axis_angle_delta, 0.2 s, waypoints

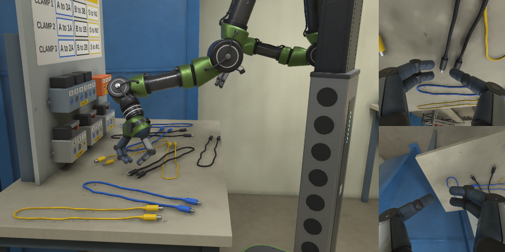R 432 -184 192, 36 13 -92, -34 94 0, 26, tips 0 -22 129, 12 21 131, -12 21 131. L 352 522 31, -2 20 -98, -99 -11 0, 25, tips 0 22 129, 12 -21 130, -12 -20 130. Base. Camera -321 1254 405, 52 -82 -25, -84 -54 1

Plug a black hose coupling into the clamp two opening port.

right position: 0.0 0.0 0.0; rotation: 0.17 0.28 -0.94 0.1; gripper: 2.6; thumb: 0.0 0.0 0.0; index: 0.0 0.1 0.0; middle: 0.0 0.1 0.0
left position: 0.0 0.0 -0.1; rotation: 0.11 -0.49 0.86 0.2; gripper: 2.6; thumb: 0.0 0.0 0.0; index: 0.0 0.0 0.0; middle: 0.0 0.0 0.0
base: 0.0 0.0 0.0
